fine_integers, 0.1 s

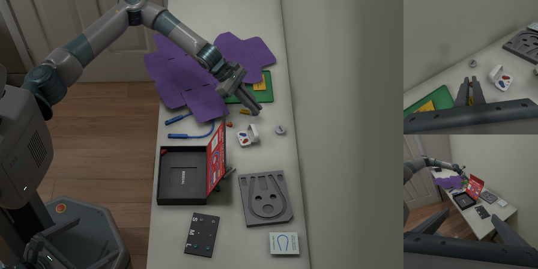R 476 -220 318, 27 81 -52, 93 -36 -8, 128. L 709 514 56, 71 -12 -69, -17 -98 0, 10. Base. Camera 964 -679 1531, -22 56 -80, 95 32 -4
47580,-21959,31789,-19317,-12562,-10179,12800,70887,51374,5615,28202,-2483,12065,1004,0,0,0

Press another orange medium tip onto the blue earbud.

47596,-21958,31772,-19315,-12564,-10190,12800,68766,49606,6284,26897,-5456,11670,624,10,4,-2
